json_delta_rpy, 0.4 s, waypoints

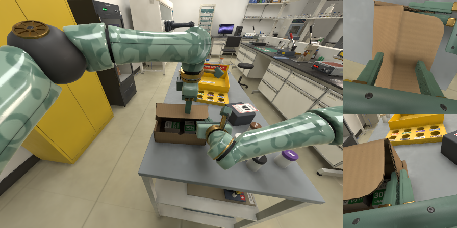R 566 -103 977, 95 4 -32, 5 -100 2, 3. L 567 -18 1048, 20 -2 -98, -98 4 -20, 57. Base. Head 6 39. Camera 185 9 1305, 77 8 -63, 11 -99 0

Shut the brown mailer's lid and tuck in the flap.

{"right": {"position": {"x": -0.4, "y": 0.5, "z": 1.7}, "rotation": {"roll": 0.1, "pitch": -0.2, "yaw": -0.1}, "grip": 0.03}, "left": {"position": {"x": 7.6, "y": 0.2, "z": -13.8}, "rotation": {"roll": 0.1, "pitch": -0.3, "yaw": 0.0}}, "base": {"forward": 0.3, "left": 0.0, "turn_left": 0.0}, "head": {"pan": -0.2, "tilt": 0.0}}
